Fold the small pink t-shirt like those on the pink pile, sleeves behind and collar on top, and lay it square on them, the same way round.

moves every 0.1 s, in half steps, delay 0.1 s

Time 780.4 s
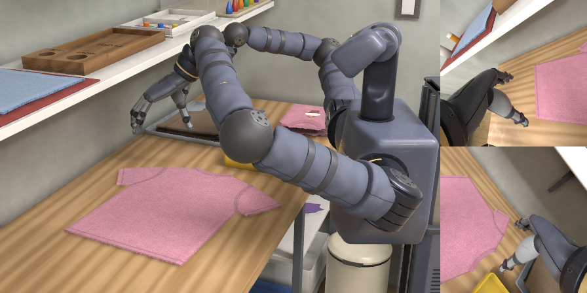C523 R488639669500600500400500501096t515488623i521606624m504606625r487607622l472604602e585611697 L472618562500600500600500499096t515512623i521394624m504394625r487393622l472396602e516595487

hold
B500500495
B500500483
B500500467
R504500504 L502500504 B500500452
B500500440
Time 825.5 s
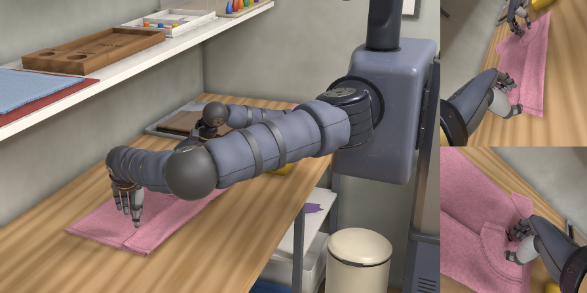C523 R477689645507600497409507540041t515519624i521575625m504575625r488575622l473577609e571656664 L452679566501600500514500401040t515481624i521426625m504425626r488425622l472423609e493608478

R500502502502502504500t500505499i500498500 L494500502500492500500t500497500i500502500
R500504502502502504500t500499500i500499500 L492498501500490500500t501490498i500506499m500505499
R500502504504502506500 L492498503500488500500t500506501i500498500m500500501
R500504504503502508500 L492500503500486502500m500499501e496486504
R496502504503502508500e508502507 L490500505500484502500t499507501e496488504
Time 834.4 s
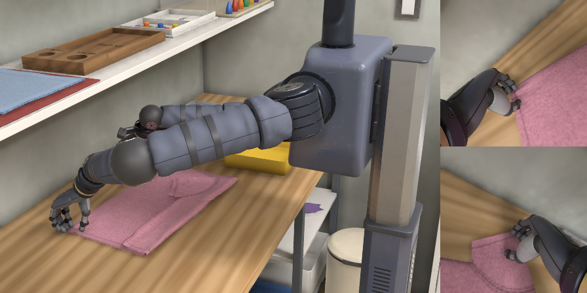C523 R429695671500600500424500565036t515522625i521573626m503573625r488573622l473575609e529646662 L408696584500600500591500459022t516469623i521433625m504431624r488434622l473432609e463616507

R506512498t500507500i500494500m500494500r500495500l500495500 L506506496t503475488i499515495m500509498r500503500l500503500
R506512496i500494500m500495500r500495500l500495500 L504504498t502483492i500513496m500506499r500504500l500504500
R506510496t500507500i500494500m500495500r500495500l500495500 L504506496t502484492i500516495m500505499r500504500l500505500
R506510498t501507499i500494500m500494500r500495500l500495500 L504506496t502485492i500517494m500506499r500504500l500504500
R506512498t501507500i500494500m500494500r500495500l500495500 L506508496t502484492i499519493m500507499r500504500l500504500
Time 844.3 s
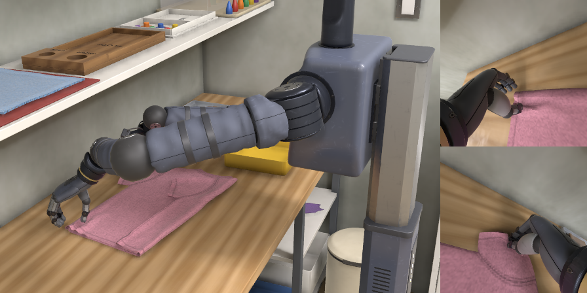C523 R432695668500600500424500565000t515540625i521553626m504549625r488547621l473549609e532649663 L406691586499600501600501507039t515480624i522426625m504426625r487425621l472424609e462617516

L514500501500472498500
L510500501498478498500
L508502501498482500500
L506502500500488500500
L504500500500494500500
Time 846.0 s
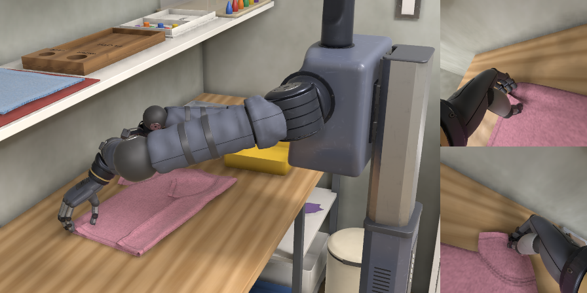C523 R432695668500600500424500565000t515540625i521553626m504549625r488547621l473549609e532649663 L411695588500600500595500530039t515480624i521426625m504426625r487425621l472424609e462621523

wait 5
L500504500
hold
L500504500
L500506500i499500500
hold
L500506500m500499500
L500508500i500499500
hold
hold
hold
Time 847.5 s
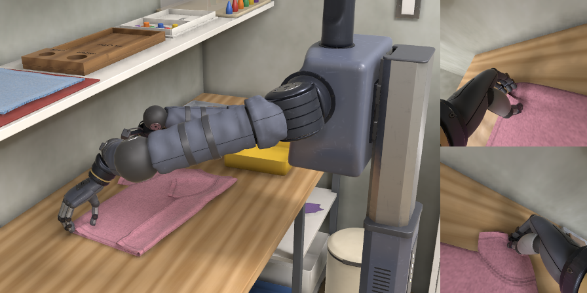C523 R433695668500600500424500565000t515540625i521553626m504549625r488547621l473549609e532649663 L411696588500600500595500530039t515480624i521427625m504426625r487425621l472424609e462621523

Lt500495500i500504500m500504500r500505500l500505500
L504506500
L506508502i500504500r500505500l500505500
L508508503t500496500i500504500m500504501r500505500l500505500
L508508503t500496500i500504500r500505500l501505500
L508508501t500496500i500504500m500504500r500505500l501505500
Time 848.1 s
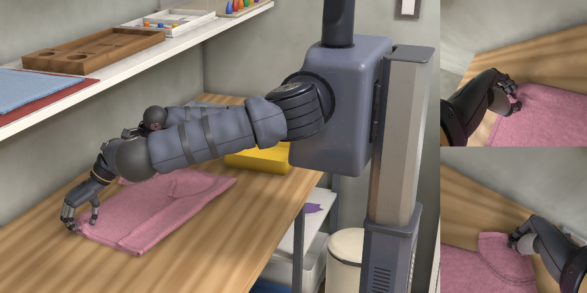C523 R433695668500600500424500565000t515540625i521553626m504549625r488547621l473549609e532649663 L412696588500600500595500530028t515475624i521431625m504432625r487433621l472431609e462622523

L508508501t500496500i500505500m500505500r500505500l500505500
L508508501t500496500r500505500l500505500
L508508503t500496500i500505500m500504500r500505500l500505500
L508508503t500496500i500505500m500504500r500505500l500505500
L508508503t500496500i500505500m500504500r500505500l500505500
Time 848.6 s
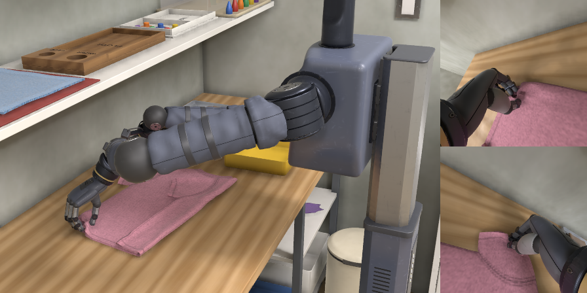C523 R433695668500600500424500565000t515540625i521553626m504549625r488547621l473549609e532649663 L413696589500600500595500530016t515469624i521438625m504438625r487441621l472439609e462622523

L508508503t500496500i500505500m500504501r500505500l500505500
L508508503t500496500i500505500m500504501r500505500l500505500
L510508503t500496500i500505500m500504500r500505500l500505500
Lt500495500i500505500m500505500r500505500l500505500
L504510500t500495500i500506500m500505500r500505500l500505500
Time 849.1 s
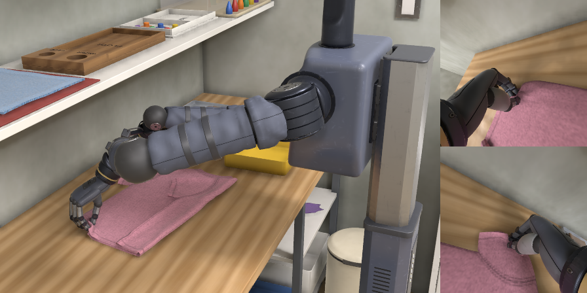C523 R433695668500600500424500565000t515541625i521553626m504549625r488547621l473549609e532649663 L415696589500600500595500530003t515463625i521444626m504444625r487449622l472447609e462622523

Lt500494500i500506499m500505500
L502508500t500492499i500508498m500506500
Lt500495499i500504499m500502500
Lt500487496i499508497m500503498
Lt501479492i499512495m501506496
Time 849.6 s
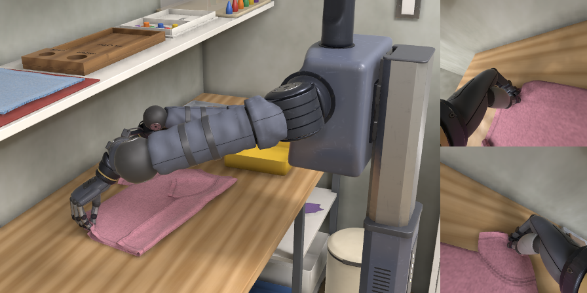C523 R433695668500600500424500565000t515541625i521553626m504549625r488547621l473549609e532649663 L415695589500600500595500530000t515463626i521447626m504448626r487452622l472451609e462622523

Lt502473489i499515494m501507496
Lt502474490
L502508500
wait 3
R502496500500500502500 L502506500500500502500
R504490498502500504500 L502504500
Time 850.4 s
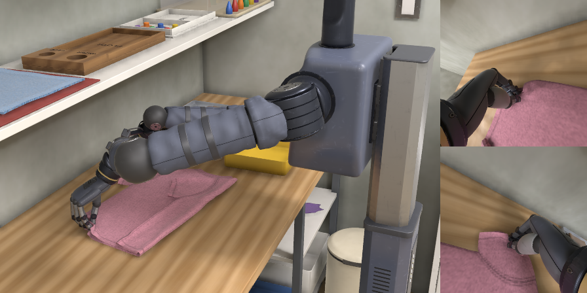C523 R433695668500600500424500565000t515541625i521553626m504549625r488547621l473549609e532649663 L415695589500600500595500530000t517462626i524447626m505447626r487452622l472451609e462622523

R508480497504498506500 L504502498502500504500
R512472495505498508500 L506498498505500508500
R519466491505498510500 L506494496505500510500
R523462488505496510500 L506490496505500512500
R525462488505496510500 L506490496507500515500
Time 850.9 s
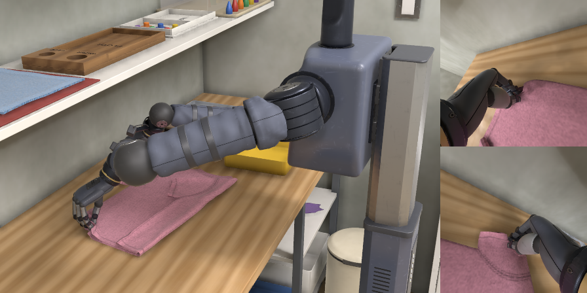C523 R435690667494600503423493564000t515541625i521553626m504549625r488547621l473549609e537652666 L416695589494600503595505530000t517462626i524447626m505447626r487452622l472451609e462622520

R527466488507498511500 L508490497507500515500
R529468484507498513500 L510490495507502513500
R533470482507496513500 L511492493507504513500
R535472480507496511500 L511494493505504514500
R537474481507496511500 L511492493505502514500
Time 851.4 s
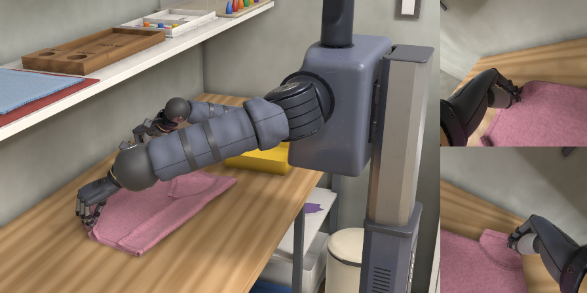C523 R442680663482598509423480560000t515540625i521553626m504549625r488547621l473549609e545657670 L418692588482598510594515529000t517461626i524447626m505447626r487452622l472451609e463623515

R537476481505496510500e531510516 L510492495507502513500
R537478483505498510500 L510494495505504512500
R535484482505498508500 L510496495505504510500
R529488482504498506500 L510496495505502508500e501496492
R523492488504498506500 L508498495504502506500e500496494
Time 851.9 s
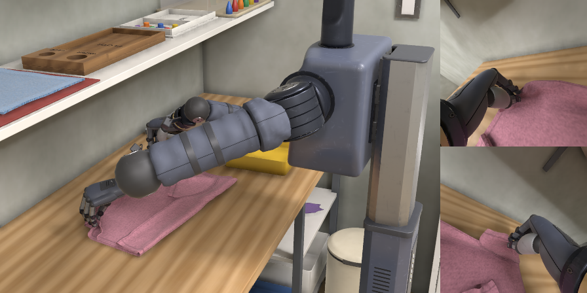C523 R452674658473595514423469557000t515540625i521553626m504549625r488547621l473549609e553660674 L420690587471594515593524528000t517461626i524447626m505447626r487452622l472451609e465624510

R517494493 L504498496502502506500
hold
hold
R500500500
hold
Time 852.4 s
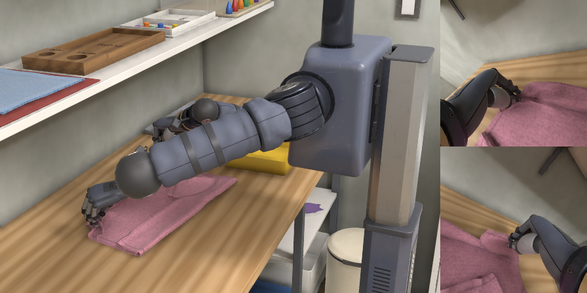C523 R456672657470594516424466555000t515540625i521553626m504549625r488547621l473549609e556661674 L421690586467593517592528527000t517461626i524447626m505447626r487453622l472451609e465624509

hold
hold
hold
L500498500
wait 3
R506500496502500502500 L502500500500500502500
R515500491504500504500
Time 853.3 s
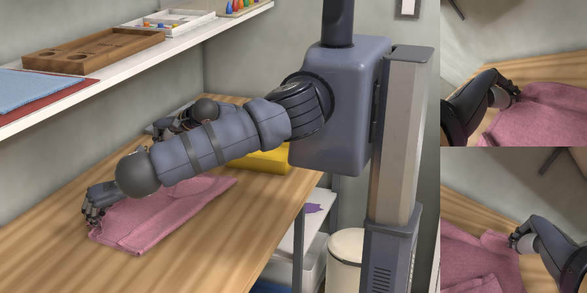C523 R456672657470594516424466555000t515540625i521553626m504549625r488547621l473549609e556661674 L421690586467593517592528527000t517461626i524447626m505447626r487453622l472451609e465623509

R523502488504498506500 L504498498502502504500
R529504486503498508500 L504496498504502506500
R537508483505498510500 L504498496503502508500
R542510477507498511500e538514505 L504498496503502510500
R544512477507498511500 L506498496503502510500
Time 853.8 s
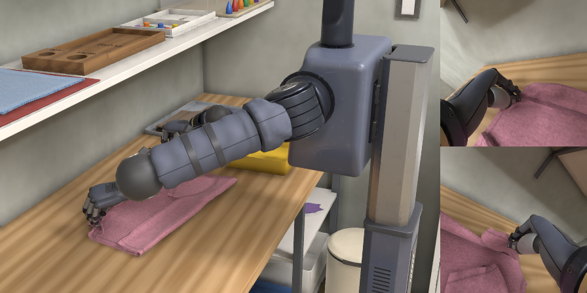C523 R463673653462591519426458553000t515540625i521553626m504549625r488547621l473549609e563664674 L422689585462590520591532526000t517461626i524447626m505447626r487453622l472451609e465624508

R542514477509498513500 L506498496503504510500
R542518477509498513500 L506500496503504512500
R542520479507498511500 L506502496503502512500
R539524481505498510500 L506500496503504510500
R535528480505498508500e538508499 L506500496503504510500
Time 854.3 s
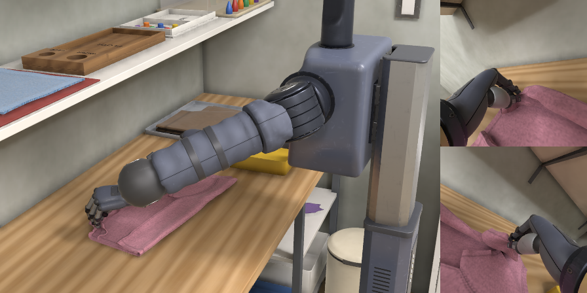C523 R474678647453585525430447548000t515540625i521553626m504549625r488547621l473549609e574668674 L423689585454585523588541525000t517461626i524447626m505447626r487453622l472451609e467626506

R533532482505500508500e534506498 L506502496503504510500
R531534484505500508500 L506502496503504510500
R527534488504498506500 L504502496503502510500
R521530489504498504500 L504502496501502508500
R515522493502500504500 L504502498502502506500
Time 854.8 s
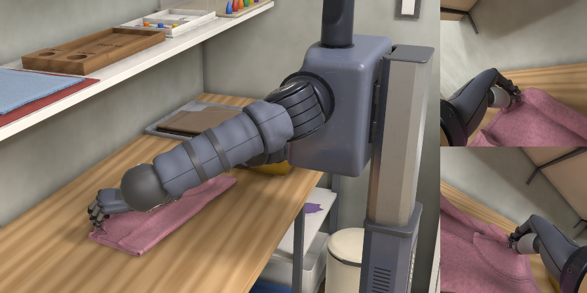C523 R482686643446580528434440544000t515540625i521553626m504549625r488547621l473549609e584670673 L424689584447580527584548524000t517461626i524447626m505447626r487453622l472451609e468628504

R508516495
R506508496
R502502498502500500500
R500500500
hold
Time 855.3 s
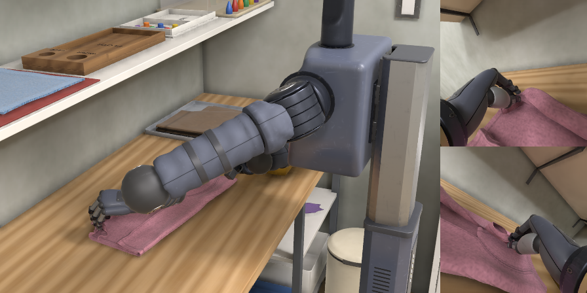C523 R484689642445578529435438544000t515540625i521553626m504549625r488547621l473549609e586671672 L425689584446579528584549523000t517461626i524447626m505447626r487453622l472451609e468629504

hold
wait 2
R506500498
R512500495498500500500
R517502493
R517502493
